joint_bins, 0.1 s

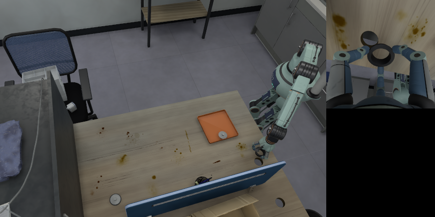R joints -65 64 68 -6 46 152, 251 575 814, 0 0 -100, 13 -99 0, 60, tips 0 -37 146, 33 19 147, -33 19 146. Torso joints 315. Base. Camera 888 1329 2262, 0 -57 -82, -99 -8 6

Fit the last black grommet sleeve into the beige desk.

126 135 116 128 133 129 80 128 128 128 128 128 128 128 128 128 128 128 128 128
